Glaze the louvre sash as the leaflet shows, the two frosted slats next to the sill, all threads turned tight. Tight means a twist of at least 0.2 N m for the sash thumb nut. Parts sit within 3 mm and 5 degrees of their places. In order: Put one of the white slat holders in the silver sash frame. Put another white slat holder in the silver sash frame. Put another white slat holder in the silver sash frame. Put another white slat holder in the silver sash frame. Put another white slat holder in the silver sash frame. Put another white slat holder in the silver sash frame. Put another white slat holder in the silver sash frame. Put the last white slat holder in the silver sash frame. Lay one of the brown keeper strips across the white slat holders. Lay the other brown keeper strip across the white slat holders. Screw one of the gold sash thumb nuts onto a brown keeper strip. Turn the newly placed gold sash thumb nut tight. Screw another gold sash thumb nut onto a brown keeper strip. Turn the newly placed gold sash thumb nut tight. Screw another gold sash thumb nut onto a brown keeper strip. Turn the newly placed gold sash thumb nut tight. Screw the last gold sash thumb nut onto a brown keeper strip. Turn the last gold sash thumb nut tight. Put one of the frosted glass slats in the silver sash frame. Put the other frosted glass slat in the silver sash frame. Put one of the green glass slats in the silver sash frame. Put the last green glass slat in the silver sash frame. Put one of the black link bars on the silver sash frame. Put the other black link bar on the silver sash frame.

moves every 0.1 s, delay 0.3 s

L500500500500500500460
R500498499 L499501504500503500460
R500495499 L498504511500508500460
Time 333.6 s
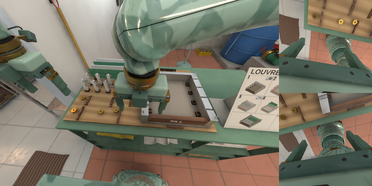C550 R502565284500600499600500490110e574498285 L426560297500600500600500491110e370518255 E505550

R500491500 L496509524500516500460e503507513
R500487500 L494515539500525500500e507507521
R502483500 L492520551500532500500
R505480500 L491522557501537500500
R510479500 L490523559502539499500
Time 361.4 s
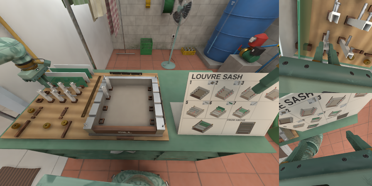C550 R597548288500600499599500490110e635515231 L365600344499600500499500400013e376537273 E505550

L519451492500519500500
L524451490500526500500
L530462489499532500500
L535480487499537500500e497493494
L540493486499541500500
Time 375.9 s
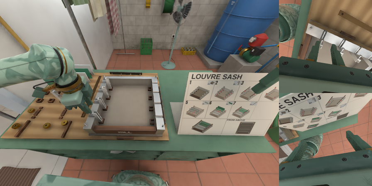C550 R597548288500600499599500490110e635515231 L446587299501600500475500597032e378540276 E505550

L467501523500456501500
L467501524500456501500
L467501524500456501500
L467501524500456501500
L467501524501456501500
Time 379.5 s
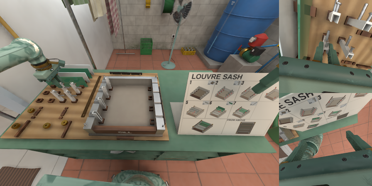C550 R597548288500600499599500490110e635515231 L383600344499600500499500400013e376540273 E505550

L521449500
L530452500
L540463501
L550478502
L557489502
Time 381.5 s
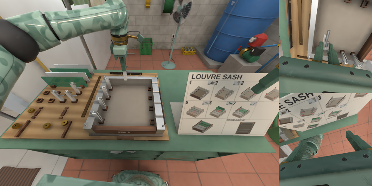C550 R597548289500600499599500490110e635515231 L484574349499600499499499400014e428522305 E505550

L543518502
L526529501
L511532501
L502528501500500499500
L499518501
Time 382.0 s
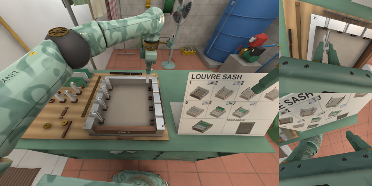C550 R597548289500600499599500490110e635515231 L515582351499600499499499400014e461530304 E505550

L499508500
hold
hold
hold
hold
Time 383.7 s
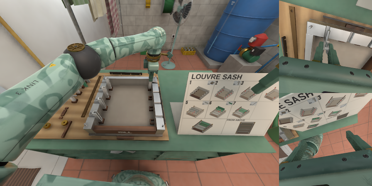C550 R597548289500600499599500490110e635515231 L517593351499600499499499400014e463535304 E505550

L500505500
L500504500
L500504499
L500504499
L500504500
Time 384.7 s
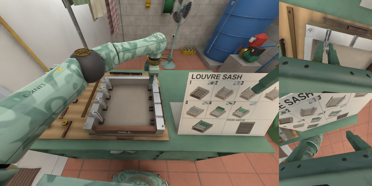C550 R597548289500600499599500490110e635515231 L518598352499600500499500400014e464538304 E505550

hold
L500498499
L500491500
L498482500e496486500
L491475499
L480475498
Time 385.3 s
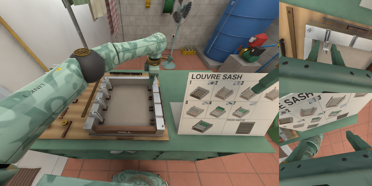C550 R597548289500600499599500490110e635515231 L518597351499600500499500400032e464538304 E505550

L463484498
L448494497
L440499496
L437499496
L436499496
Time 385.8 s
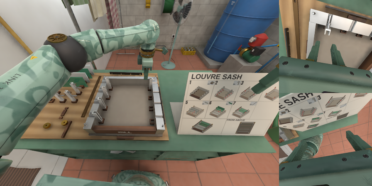C550 R597548289500600499599500490110e635515231 L506587351499600501499501400032e453530306 E505550

L437500496
L437501496e449499485
L436500496
L436500496500499500500
L437500496
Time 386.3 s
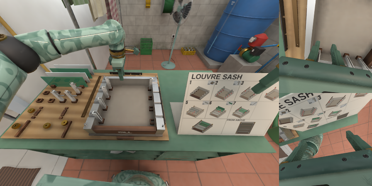C550 R597548288500600499599500490110e635515231 L473587348499600501499501400032e419530304 E505550

L437502496
L437503496
L437503496
L438503496
L439503496
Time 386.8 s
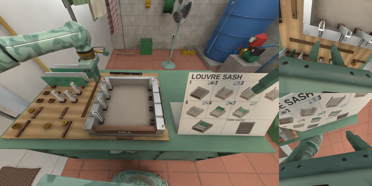C550 R597548289500600499599500490110e635515231 L438588346499600501499501400032e394531292 E505550

L444503496
L458502497
L473501498
L487500499
hold
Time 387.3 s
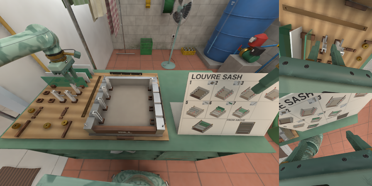C550 R597548289500600499599500490110e635515231 L406589344499600500500500400032e380535278 E505550

hold
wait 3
L501499500
hold
hold
hold
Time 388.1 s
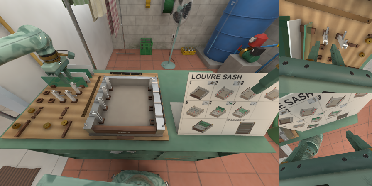C550 R597548289500600499599500490110e635515231 L401590344499600500500500400032e378535276 E505550

L500506499
L501512499499501500500
L501517500e501503501
L500519500
L500517500
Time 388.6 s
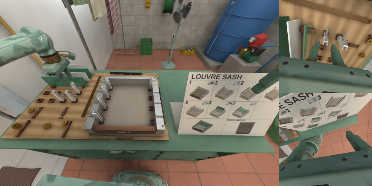C550 R597548289500600499599500490110e635515231 L401591344499600500499500400032e378536276 E505550

L500514499
L500507499
hold
hold
L500500500501500500468
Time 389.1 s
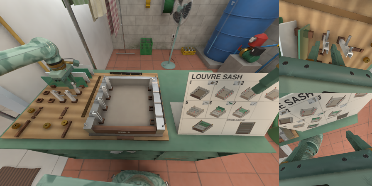C550 R597548288500600499599500490110e635515231 L402600344499600499499499400032e378538277 E505550

L500500500
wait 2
L500498499
L500489499
L503480499
L514472498
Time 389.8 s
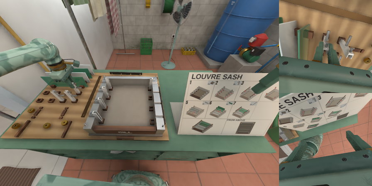C550 R597548288500600499599500490110e635515231 L402600344499600500499500400013e378538276 E505550

L528468497
L543469495499500500500
L553472494
L558473493
L559474493e523478520
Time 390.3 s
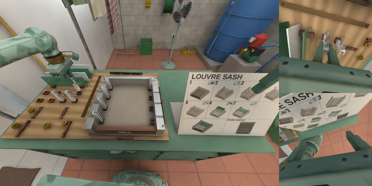C550 R597548288500600499599500490110e635515231 L408589343499600501499501400014e379534277 E505550

L558474493e527476521
L558476493e530479521
L560484493e534484522
L562492493e537489522
L562501493
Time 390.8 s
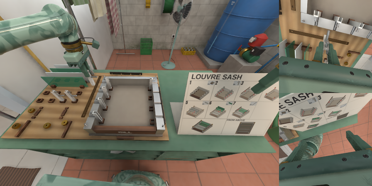C550 R597548289500600499599500490110e635515231 L442573340499600500499500400014e394522290 E505550

L562506493
L562509493
L563510493
L563510493
L562510493
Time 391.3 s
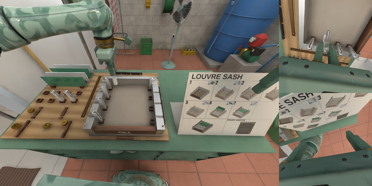C550 R597548288500600499599500490110e635515231 L472571337499600500499500400014e411518299 E505550

L559510494
L553513495
L536523496
L519532498
L507532500501500499500
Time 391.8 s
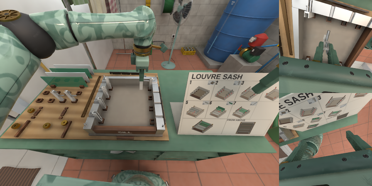C550 R597548288500600499599500490110e635515231 L509578333499600499499499400014e446521306 E505550

L502524501
L500513500
hold
hold
hold
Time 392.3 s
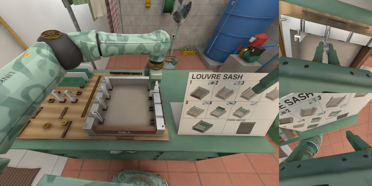C550 R597548288500600499599500490110e635515231 L517592332499600500499500400014e451529306 E505550

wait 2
L500501500
L501502500
L502503500
L501504500
L500505500
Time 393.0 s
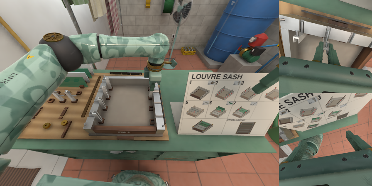C550 R597548288500600499599500490110e635515231 L517593333499600500499500400014e451530306 E505550

L500505499
L500504499
L500504499
L500505500
L500505500
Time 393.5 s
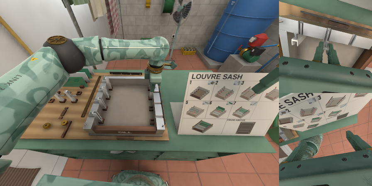C550 R597548288500600499599500490110e635515231 L518595332499600500499500400014e451532306 E505550

L500503500
hold
hold
hold
L500501499500500500518
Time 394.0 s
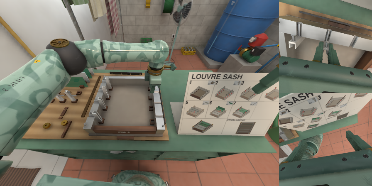C550 R597548288500600499599500490110e635515231 L518597333499600500499500400014e451533307 E505550

hold
hold
hold
L500494500
L500485500
L495478499
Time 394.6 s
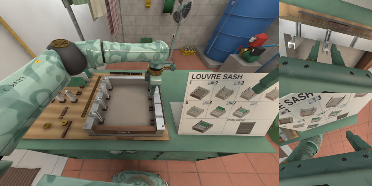C550 R597548288500600499599500490110e635515231 L518598332499600500499500400032e451533307 E505550

L486474499
L472479499
L455490498
L444497498
L439500498
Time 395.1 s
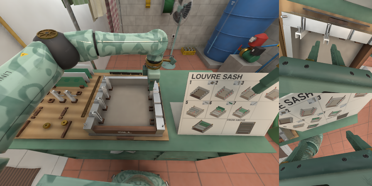C550 R597548288500600499599500490110e635515231 L513588332499600501499501400032e448528307 E505550

L437500498
L437500497
L437500497e448500480
L437500498e452500477
L437500498
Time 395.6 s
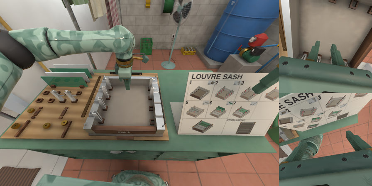C550 R597548288500600499599500490110e635515231 L479587331500600501499501400032e413526302 E505550

L436501498
L436501498
L437502497499500501500
L437503497
L437504498
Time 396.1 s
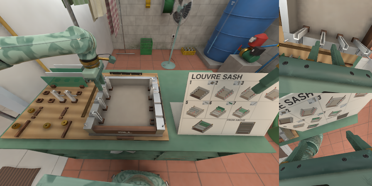C550 R597548288500600499599500490110e635515231 L449587330500600501499501400032e392528290 E505550

L438504498
L440504497
L450502498
L465501499
L480501499
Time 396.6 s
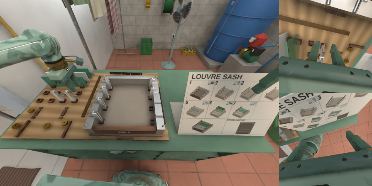C550 R597548288500600499599500490110e635515231 L415589329500600500499500400032e375533272 E505550

hold
hold
hold
L499506500
L498512500
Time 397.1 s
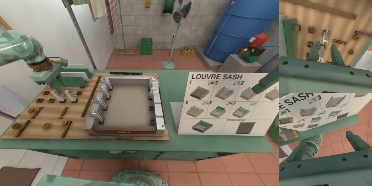C550 R597548288500600499599500490110e635515231 L401589328499600499499499400032e371534264 E505550

L499517499
L500520499
L500518500
L500513500
L500507499
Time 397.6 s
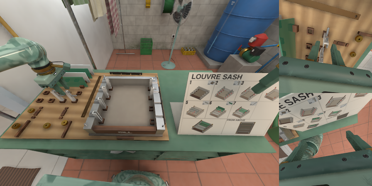C550 R597548288500600499599500490110e635515231 L401597328499600499499499400032e371536264 E505550

L500501499501500500500
hold
hold
L500500500500500500468
hold
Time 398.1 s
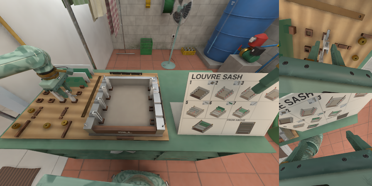C550 R597548288500600499599500490110e635515231 L401600328499600500499500400032e371537264 E505550

hold
hold
L500498499
L500490499
L502480499
L514473498e502489504
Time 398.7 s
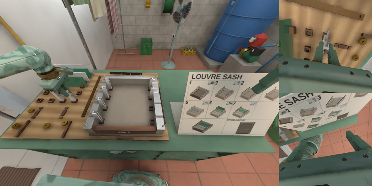C550 R597548288500600499599500490110e635515231 L401600328499600500499500400013e371537264 E505550

L527471496
L542473494
L554477493
L559479492
L560480491
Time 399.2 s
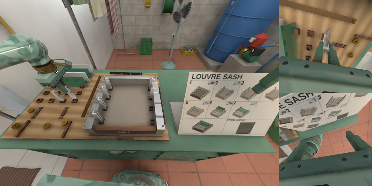C550 R597548288500600499599500490110e635515231 L409588327499600501499501400014e372532267 E505550

L561486491
L562493491
L562498491e536485532
L563499491e542485532
L564499491e544489530
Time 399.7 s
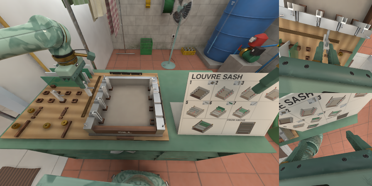C550 R597548288500600499599500490110e635515231 L441579323498600500499500400014e385525283 E505550

L563500491
L563500492
L563500491
L564500491
L563500491
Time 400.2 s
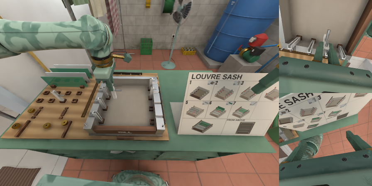C550 R597548289500600499599500490110e635515231 L475579319498600500499500400014e411519299 E505550

L559502492500500499500
L552506493
L536518495
L519529497
L507530499
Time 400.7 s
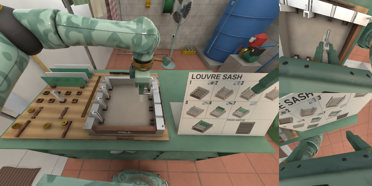C550 R597548289500600499599500490110e635515231 L508579315498600500499500400014e441517305 E505550

L502524500
L501513500
hold
hold
L499499500
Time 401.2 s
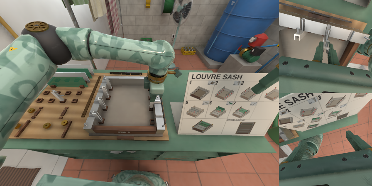C550 R597548288500600499599500490110e635515231 L516592314499600500499500400014e446526306 E505550

hold
hold
L500500500
L502502500
L502503500
L502504500
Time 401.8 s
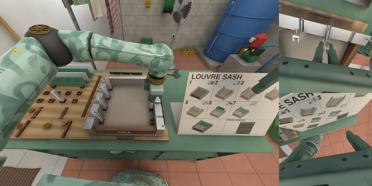C550 R597548289500600499599500490110e635515231 L516593314499600500499500400014e446526306 E505550

L501505499
L500505499
L500504500
L500504500
L500504499
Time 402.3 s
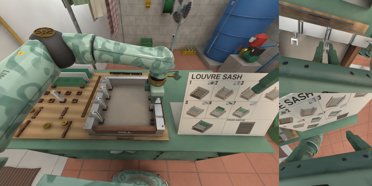C550 R597548289500600499599500490110e635515231 L517595314499600500499500400014e447527307 E505550

L500504499
L500503500
hold
hold
hold
